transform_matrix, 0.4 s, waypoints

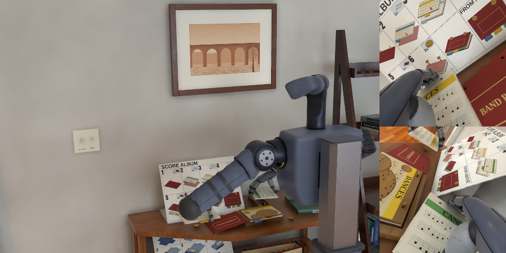R 580 -41 66, -5 8 -100, 20 98 7, 96, tips 16 -22 117, 21 116 119, 4 114 121, -12 114 117, -28 106 101. L 455 325 64, 8 4 -100, -99 -5 -9, 96, tips 16 27 114, 21 -114 119, 4 -113 122, -12 -114 117, -28 -106 101. Base. Camera -1315 901 886, 94 -27 -20, -28 -96 -3
right matrix: -0.979 0.198 -0.054 0.580 0.194 0.978 0.080 -0.041 0.068 0.068 -0.995 0.066; gripper: 0.096; thumb: 0.016 -0.022 0.117; index: 0.021 0.116 0.119; middle: 0.004 0.114 0.121; ring: -0.012 0.114 0.117; little: -0.028 0.106 0.101
left matrix: 0.054 -0.995 0.084 0.455 -0.998 -0.051 0.037 0.325 -0.033 -0.086 -0.996 0.064; gripper: 0.096; thumb: 0.016 0.027 0.114; index: 0.021 -0.114 0.119; middle: 0.004 -0.113 0.122; ring: -0.012 -0.114 0.117; little: -0.028 -0.106 0.101
base: 0.000 0.000 0.000

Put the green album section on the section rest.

right matrix: -0.996 0.062 -0.059 0.606 0.058 0.996 0.074 -0.044 0.063 0.070 -0.996 0.032; thumb: 0.013 -0.020 0.118; index: 0.021 0.104 0.124; middle: 0.005 0.107 0.123; ring: -0.012 0.110 0.119
left matrix: 0.054 -0.995 0.084 0.454 -0.998 -0.051 0.038 0.326 -0.033 -0.086 -0.996 0.065; thumb: 0.014 0.025 0.115; index: 0.021 -0.103 0.123; middle: 0.003 -0.105 0.124; ring: -0.012 -0.112 0.118
